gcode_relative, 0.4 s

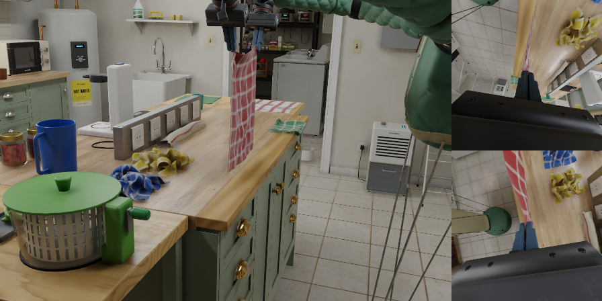R 671 -205 1307, 0 47 -88, 100 -1 0, 2. L 671 70 1327, -1 -47 -88, 100 -1 0, 2. Base. Camera 261 1325 1400, 30 -91 -28, -95 -32 2

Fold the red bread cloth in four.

T1 G91 G1 X-0.5 Y1.9 Z0.5 A0.0 B0.0 C0.0 S0.0
T2 G91 G1 X-0.5 Y1.9 Z0.1 A0.0 B0.0 C0.0 S0.0
M100 (base) -3.4 -103.2 -0.1
